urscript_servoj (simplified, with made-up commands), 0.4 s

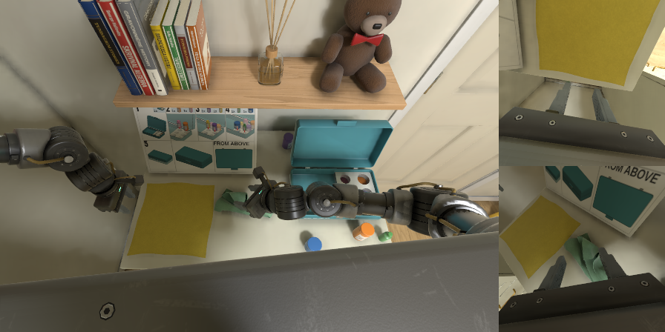R joints 29 30 -80 110 -12 -50 58, 405 -22 919, 43 50 -75, 71 -70 -6, 62. L joints 78 46 -123 103 -50 -17 45, 420 346 917, 0 0 -100, -99 16 0, 42. Torso joints 941. Base. Head -6 60. Camera 117 -7 1619, 49 -5 -87, -10 -99 0
right: servoj([0.5109, 0.5238, -1.3950, 1.9238, -0.2150, -0.8688, 1.0137])
right: rq_move(112)
left: servoj([1.3613, 0.7946, -2.1517, 1.7997, -0.8806, -0.2962, 0.7843])
left: rq_move(158)
set_torso([0.941])
set_base([0.000, 0.000, 0.0000])
set_head([-0.1006, 1.0521])

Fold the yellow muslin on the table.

right: servoj([0.6453, 0.3079, -1.4097, 1.8071, -0.6427, -0.9388, 1.1471])
left: servoj([1.3623, 0.7959, -2.1516, 1.8011, -0.8809, -0.2956, 0.7841])
set_base([0.000, 0.000, -0.0002])
